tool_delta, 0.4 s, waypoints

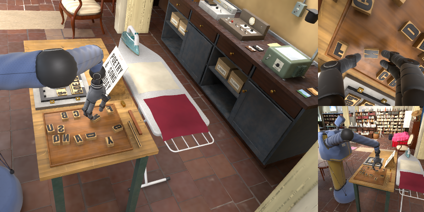R -165 990 1040, 0 100 1, -57 0 -82, 54, tips 0 -39 176, 15 37 178, -15 37 178. Base. Camera 1917, 12 64 76, 98 -18 0

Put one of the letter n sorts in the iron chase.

R500499518500500501504t500498500i500502500m500502500 B500500500
